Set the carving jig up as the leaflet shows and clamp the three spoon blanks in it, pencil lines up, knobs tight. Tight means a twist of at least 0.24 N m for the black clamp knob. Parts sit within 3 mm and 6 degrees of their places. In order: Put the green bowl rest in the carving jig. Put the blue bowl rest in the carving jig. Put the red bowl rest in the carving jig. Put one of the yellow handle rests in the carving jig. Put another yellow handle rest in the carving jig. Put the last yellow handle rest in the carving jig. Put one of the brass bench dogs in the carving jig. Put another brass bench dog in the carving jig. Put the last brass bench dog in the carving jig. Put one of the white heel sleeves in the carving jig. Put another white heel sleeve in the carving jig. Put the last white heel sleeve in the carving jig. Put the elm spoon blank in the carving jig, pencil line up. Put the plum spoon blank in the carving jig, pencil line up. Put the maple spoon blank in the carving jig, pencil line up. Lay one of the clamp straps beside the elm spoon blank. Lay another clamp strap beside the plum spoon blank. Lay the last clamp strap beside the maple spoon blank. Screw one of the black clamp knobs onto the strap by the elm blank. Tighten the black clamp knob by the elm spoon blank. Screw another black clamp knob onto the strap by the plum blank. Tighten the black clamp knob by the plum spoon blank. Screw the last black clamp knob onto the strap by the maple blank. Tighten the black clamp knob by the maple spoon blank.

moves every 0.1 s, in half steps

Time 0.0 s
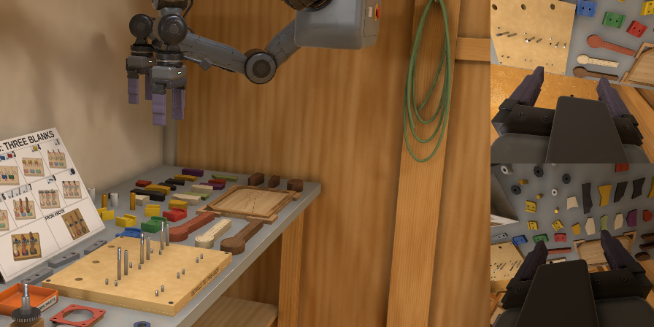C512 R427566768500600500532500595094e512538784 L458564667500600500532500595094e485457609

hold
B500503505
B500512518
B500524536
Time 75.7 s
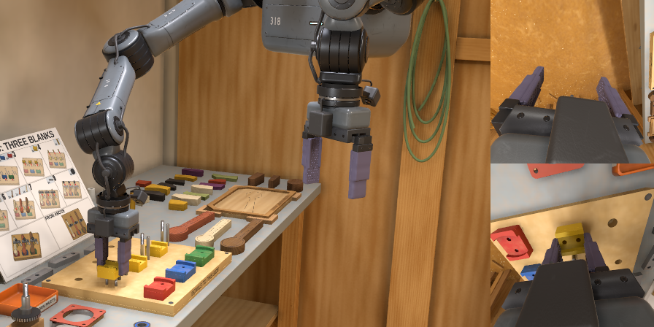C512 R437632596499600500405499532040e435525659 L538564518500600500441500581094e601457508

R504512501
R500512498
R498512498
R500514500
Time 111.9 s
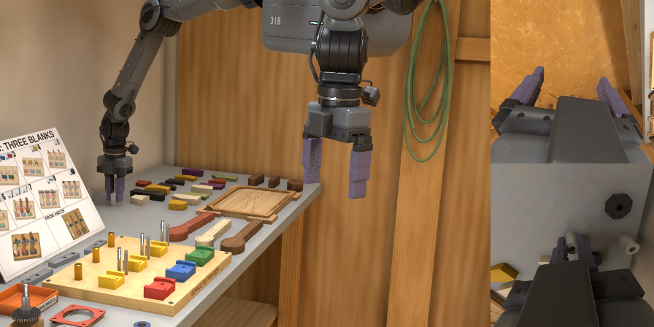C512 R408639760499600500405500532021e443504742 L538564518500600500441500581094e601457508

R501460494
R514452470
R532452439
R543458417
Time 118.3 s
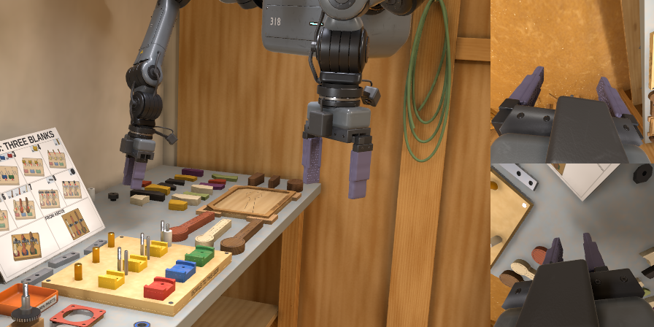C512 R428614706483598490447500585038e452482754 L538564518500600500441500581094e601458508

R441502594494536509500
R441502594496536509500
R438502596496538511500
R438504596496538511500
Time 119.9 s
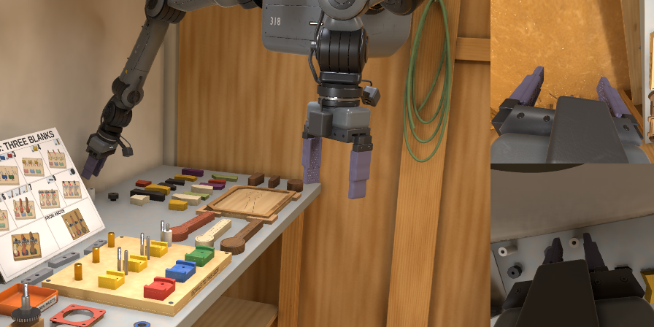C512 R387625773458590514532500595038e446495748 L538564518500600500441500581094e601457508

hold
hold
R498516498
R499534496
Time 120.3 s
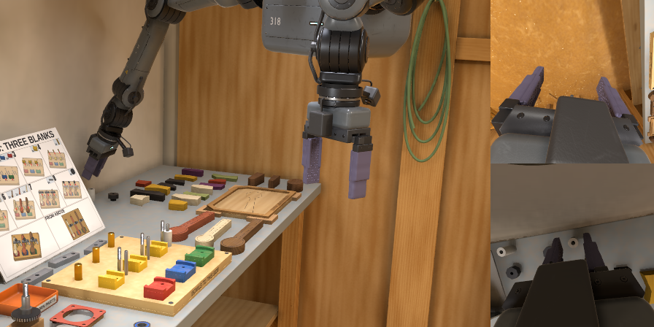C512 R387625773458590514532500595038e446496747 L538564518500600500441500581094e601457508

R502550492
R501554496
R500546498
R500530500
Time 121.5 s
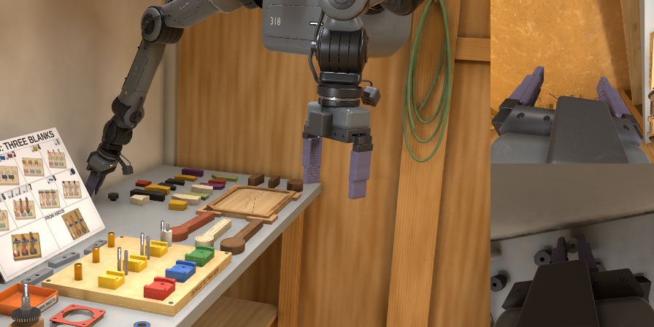C512 R387638772458590514532500595021e444509740 L538564518500600500441500581094e601457508

hold
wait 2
R500490498
R503474494500498500500
R509462475500490500500
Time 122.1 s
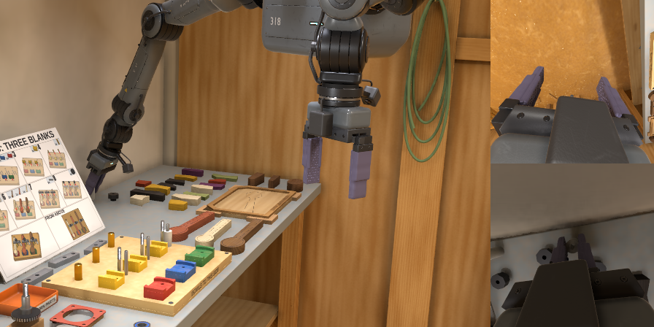C512 R387636771458590514532500595021e444506742 L538564518500600500441500581094e601457508

R523460443500478500500
R535466417500472500500
R541470406500470500500
R542474402500468500500
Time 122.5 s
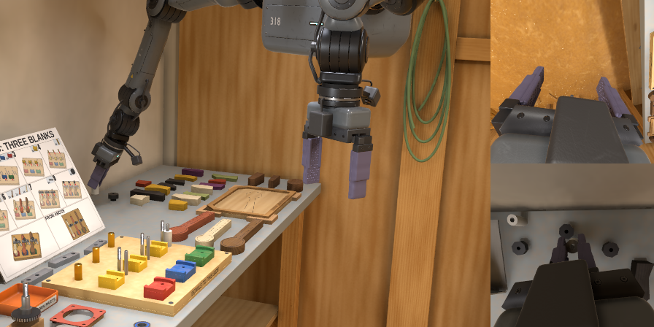C512 R394628755456590506513500599021e447493749 L538564518500600500441500581094e601457508

R542476402498468500500
R542478400498468500500
R542480400500468500500
R542482398500468500500
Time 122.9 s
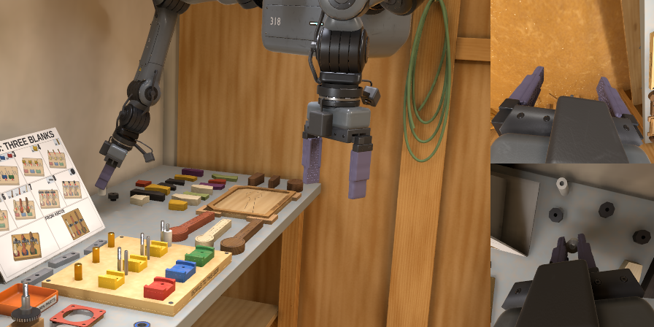C512 R403623733456590495489500599021e450487752 L538564518500600500441500581094e601457508

R542482398500468500500
R544482401500468500500
R544482401498468500500
R544484401498470498500
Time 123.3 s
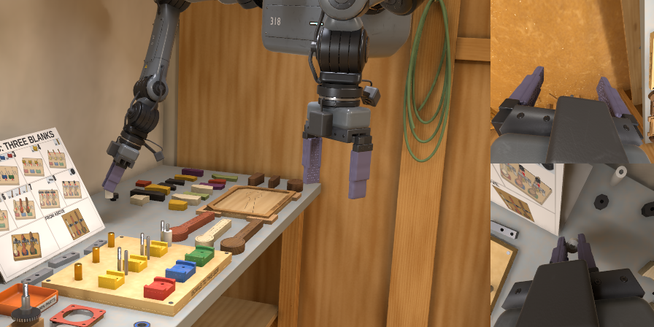C512 R413619711459590485465500594021e450486752 L538564518500600500441500581094e601457508

R544486401500470500500
R546486399500468500500
R546486399500468500500
R544486399500468500500
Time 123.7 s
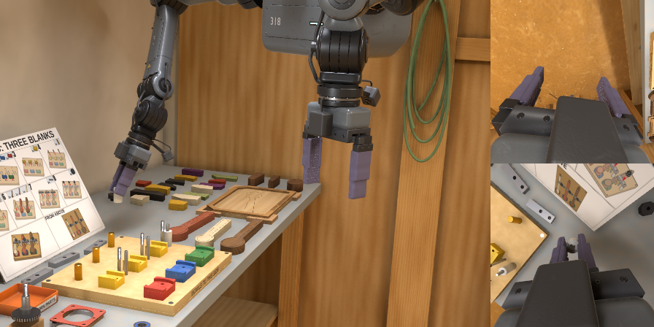C512 R422615689463590476444499583021e448489750 L538564518500600500441500581094e601457508

R546488401500468500500
R546488401500468500500
R546490399500470498500e472532466
R546490399498470498500e467530459
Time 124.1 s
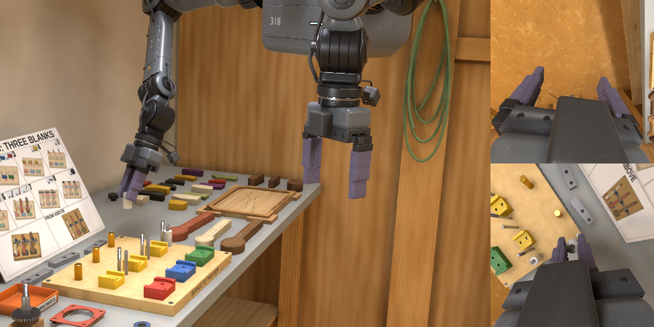C512 R433613667471590468426499567021e443496744 L538564518500600500441500581094e601457508

R546490401498468500500
R546494401500468500500
R546496399500468500500
R545502405500470500500
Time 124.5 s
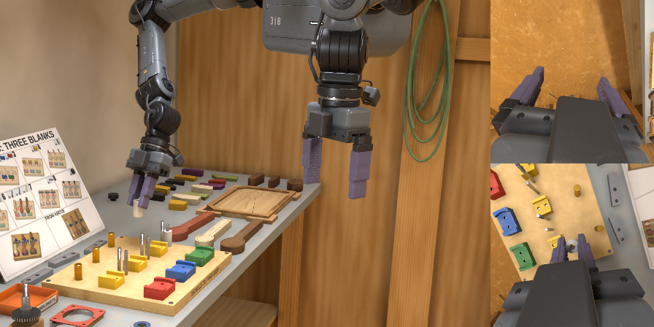C512 R443611645479590461412500547021e436504733 L538564518500600500441500581094e601457508

R541510416500474500500
R530518441500480500500
R514524472500488500500
R503522493e493508482
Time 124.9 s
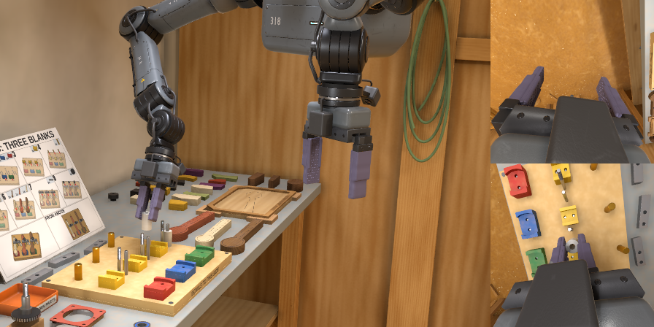C512 R449615631485590459405499533021e433512723 L538564518500600500441500581094e601457508

Re496502491
hold
hold
hold
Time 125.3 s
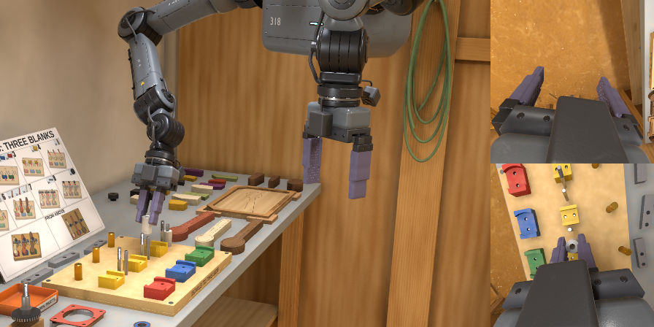C512 R449616631485590459405500532021e432512722 L538564518500600500441500581094e601457508

R502504502
R506508503
R506512503
R502512500
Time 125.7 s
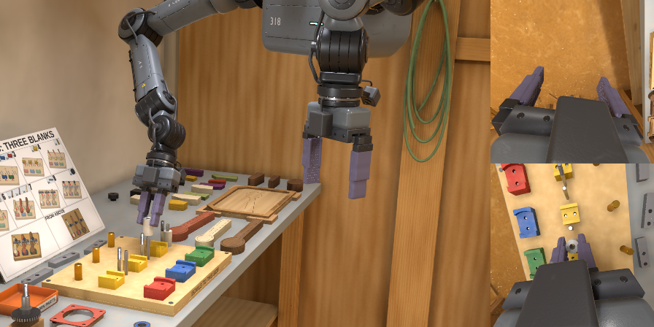C512 R450618632485590459405500532021e433513721 L538564518500600500441500581094e601457508

R500512500
R500514500
R500522502
R500530500
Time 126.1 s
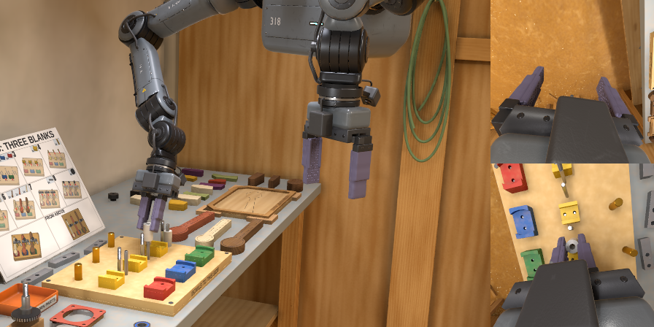C512 R450621632485590459405500532021e433515720 L538564518500600500441500581094e601457508

R500534500
R500534500
R500534500
R500532500
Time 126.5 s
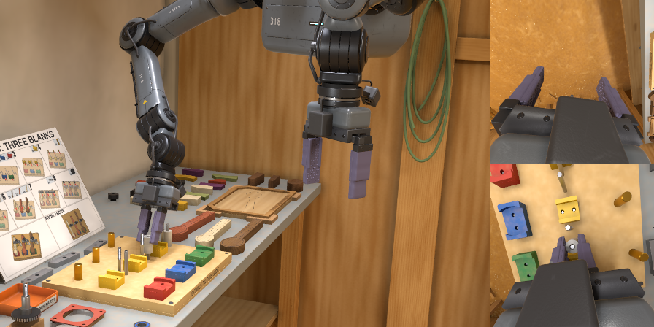C512 R450629632486590459405500532021e434519718 L538564518500600500441500581094e601457508

R500524500
R500514500
R500506500
hold
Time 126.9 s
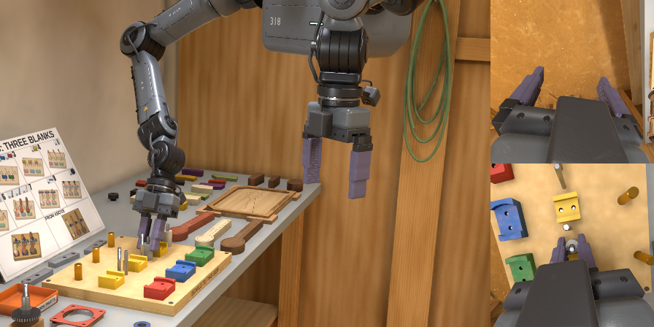C512 R450632632486590458405500532021e435521716 L538564518500600500441500581094e601457508

hold
R500502502500500500514
R500502502500500500507
hold
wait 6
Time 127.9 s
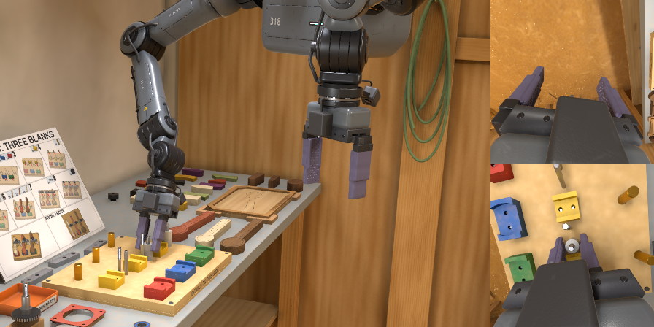C512 R450633632486590458405500532028e435521717 L538564518500600500441500581094e601457508

hold
R500488500e494490497
R500470500
R495450505500504500500
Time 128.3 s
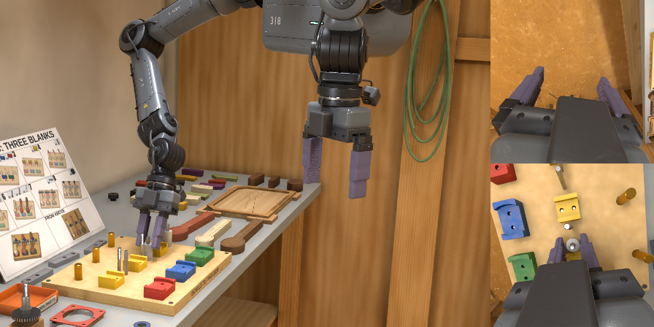C512 R450631632486590458405500532028e434519717 L538564518500600500441500581094e601457508

R493436517502508500500
R481440543500516500500
R465464573500526500500
R457484596500534500510
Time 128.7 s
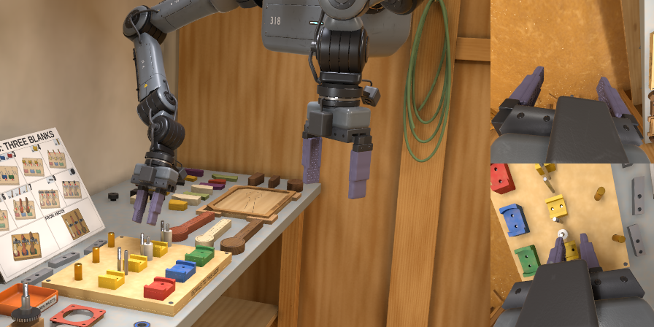C512 R446618641481590461410500544028e435510728 L538564518500600500441500581094e601457508

R454490599500536500500
R454494601500536500500
R450496600500538500500
R450496600500538500500
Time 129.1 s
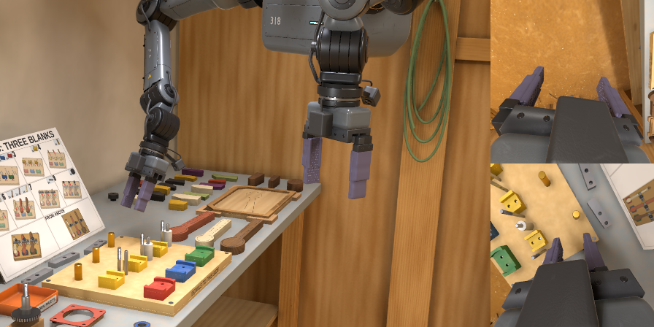C512 R435616663471590468426500567038e442500741 L538564518500600500441500581094e601457508

R448498598500536500500
R448498598500536500500
R448498598500536500500
R445500595500536500500
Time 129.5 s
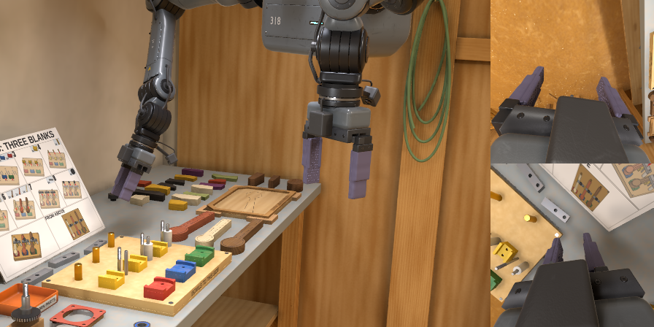C512 R424616685463590477447500585038e447491749 L538564518500600500441500581094e601457508

R445502595500536500500
R443502595500536500500
R441502592500536500500
R437504592500536500500
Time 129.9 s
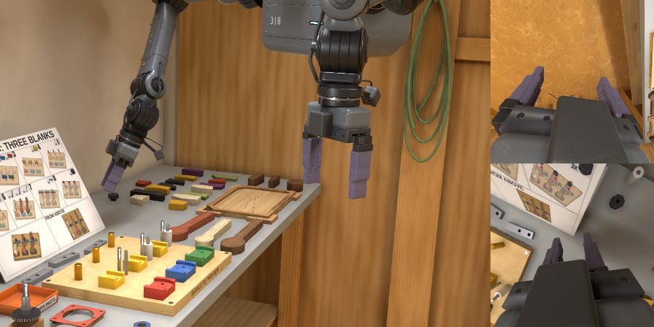C512 R411616706458590488473500596038e450486752 L538564518500600500441500581094e601457508

R436506589500536500500
R430506586502538500500
R425508581502538500500
R419512570500536500500
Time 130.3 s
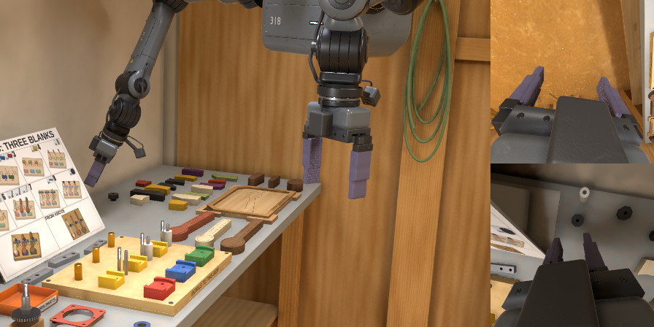C512 R396618725456590500501500600038e449487751 L538564518500600500441500581094e601457508

R413514558500536500500
R413516540500534500500e470536468
R416518514502532500500e464538456
R433518497502524500500e466538457
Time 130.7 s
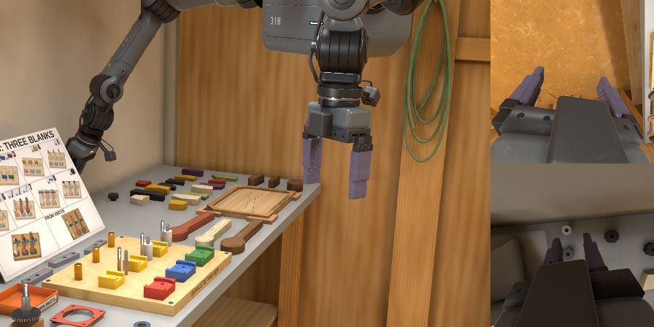C512 R377621734458590511527500596038e443494744 L538564518500600500441500581094e601457508

R467522493500512500500
R489518496500504500500
R496508497502502500500
hold
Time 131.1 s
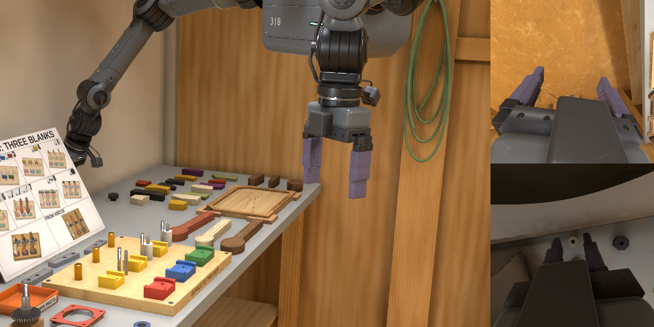C512 R372625733459590514533500595038e440499740 L538564518500600500441500581094e601457508

hold
hold
R500516500
R500534500
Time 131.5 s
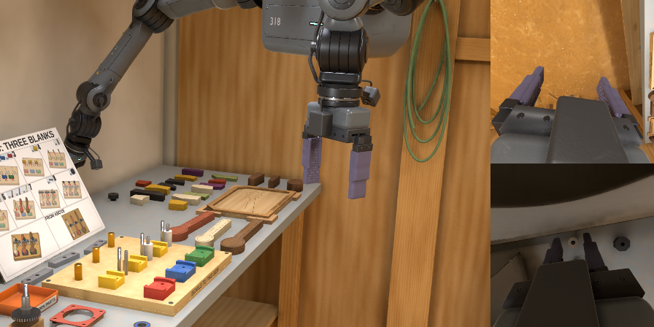C512 R372627733459590514533500595038e439500739 L538564518500600500441500581094e601457508

R502550498
R500554498
R502544500
R502528500
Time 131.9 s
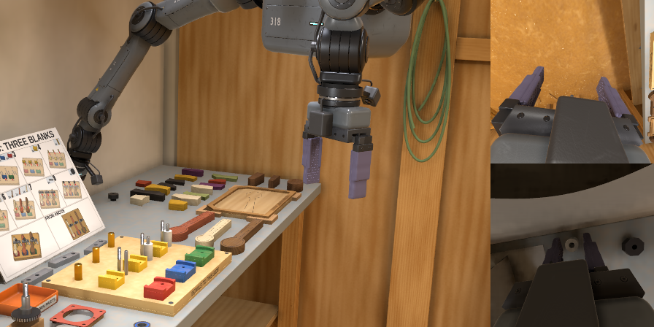C512 R372637733459590514532500595038e438508733 L538564518500600500441500581094e601457508

R500512500
hold
hold
R500500500500500500462
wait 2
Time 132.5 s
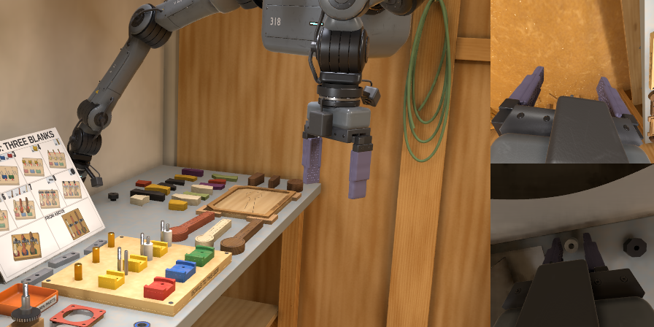C512 R372638733459590514533500595038e438510732 L538564518500600500441500581094e601457508

hold
hold
hold
R502498500
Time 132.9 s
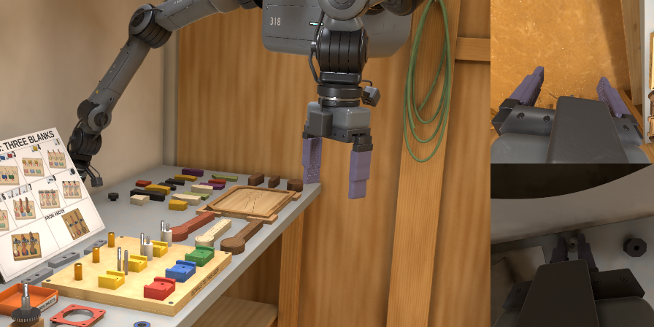C512 R372638733459590514533500595021e438510732 L538564518500600500441500581094e601457508

R508484502500498500500
R519468506500494500500
R546460507500484500500
R573458502500474500500
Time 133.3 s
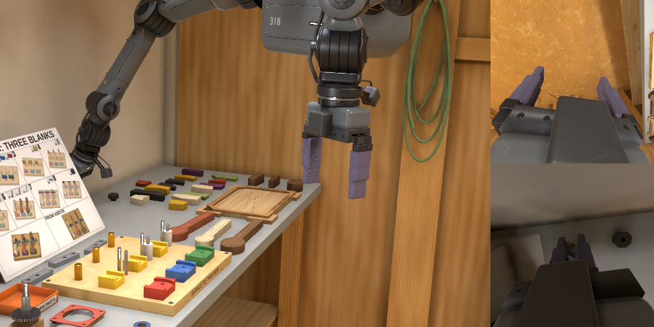C512 R380631734457590511524500597021e440503739 L538564518500600500441500581094e601458508

R589456485498470500500
R590456465498470500500
R582460445500468500500
R577464429500468500500
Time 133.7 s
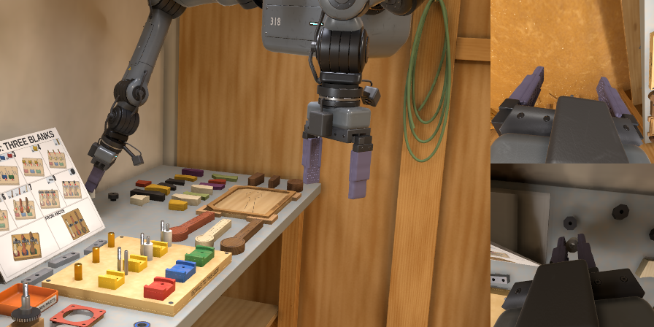C512 R399622725456590501501500600021e447490749 L538564518500600500441500581094e601458508

R569468418500468500500
R562474410500468500500
R555478405498468500500
R552480402498468500500
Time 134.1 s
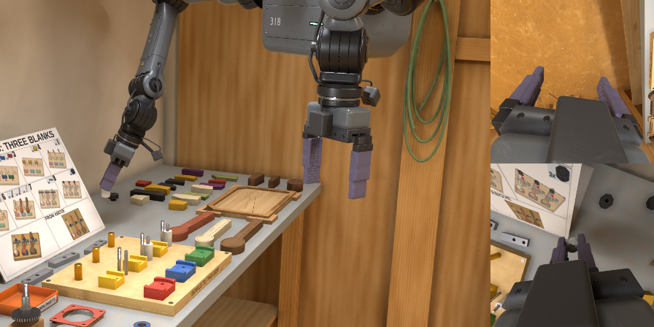C512 R412616705457590490477500597021e449487751 L538564518500600500441500581094e601457508

R548482399500468500500
R547484397500468500500
R543486396500470500500
R539488395500470500500e474524475
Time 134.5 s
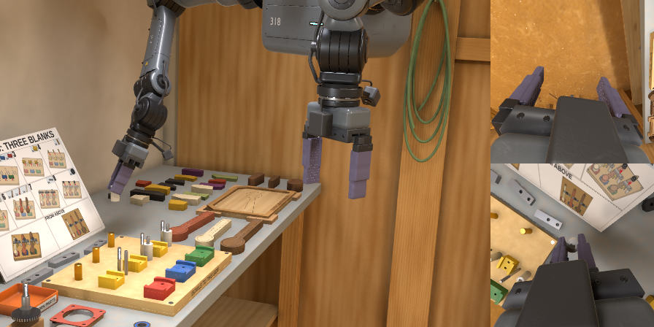C512 R422613682461590480454499589021e447491749 L538564518500600500441500581094e601457508

R535490393500468500500
R534490390498468500500
R535494393500468498500
R532494390500468500500
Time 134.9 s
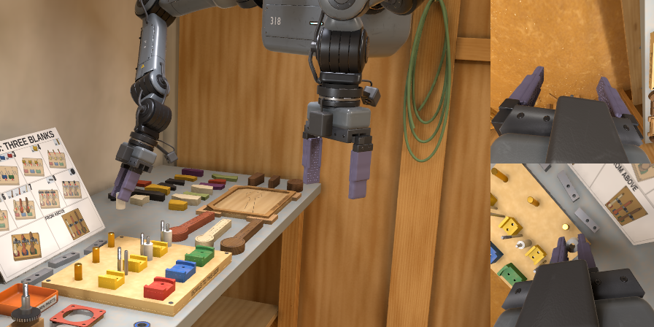C512 R429611658467590471434500575021e440498741 L538564518500600500441500581094e601457508

R529494392500470500500
R529496394500470500500
R525498391500468500500e464536426
R528500389500468498500e464534415
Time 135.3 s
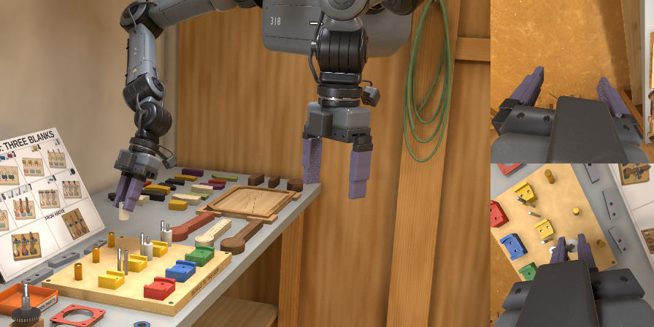C512 R436610634475590464418500557021e433507726 L538564518500600500441500581094e601457508

R525502391500468500500e470534413
R525506395500470500500e476532412
R519510402500472500500
R516516416500476500500
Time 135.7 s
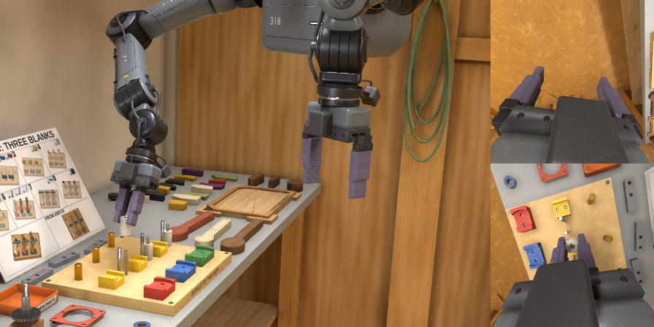C512 R440612612483590460407499537021e427514707 L538564518500600500441500581094e601457508

R510524449500484500500
R504526480500492500500
R500516498
hold
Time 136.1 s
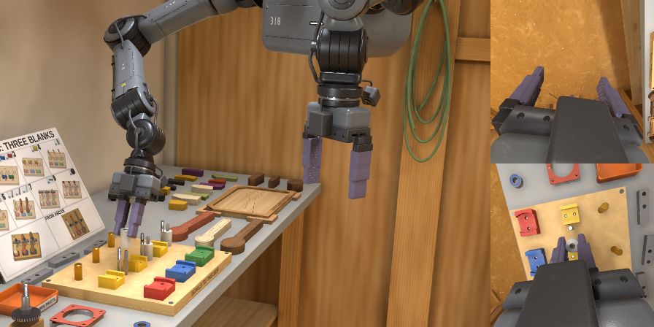C512 R441616607485590459405499532021e427518701 L538564518500600500441500581094e601457508

hold
R502504500
R502510500
R502512500
R500512500
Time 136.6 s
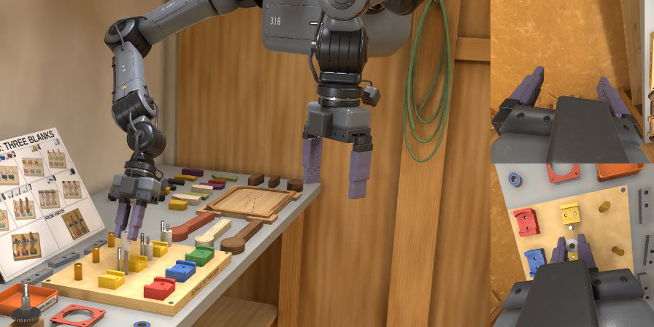C512 R442618607485590459405500532021e428519700 L538564518500600500441500581094e601457508

R498514500
R498514500
R500522500
R500530500
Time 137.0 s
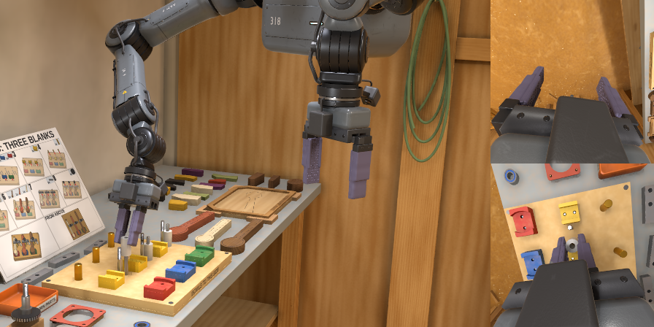C512 R441621607486590459405500532021e429520699 L538564518500600500441500581094e601457508

R500534500e504512489
R500532500e505512487
R498532500e506512489
R500532500
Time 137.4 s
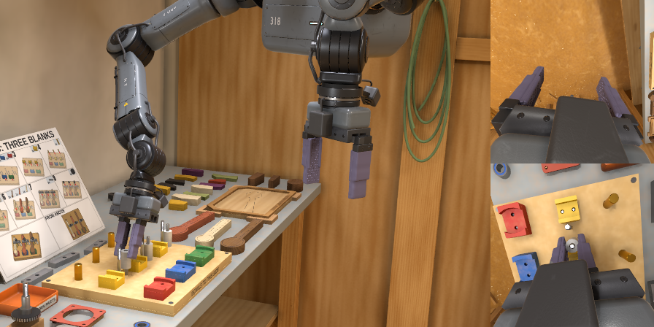C512 R441628607485590459405499532021e430523697 L538564518500600500441500581094e601457508

R500524500
R500516500
hold
hold
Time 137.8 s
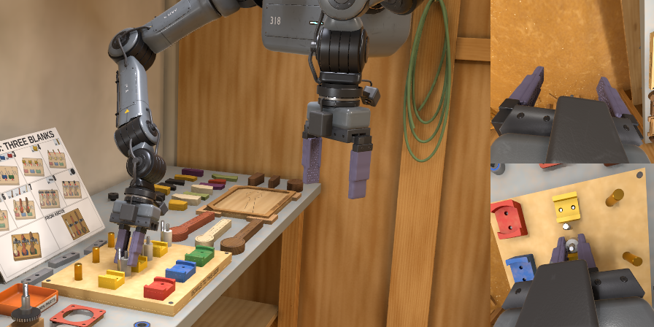C512 R441632607485590459405500532021e431525696 L538564518500600500441500581094e601457508

R500504500500500500515
R500504500500500500507
hold
hold
hold
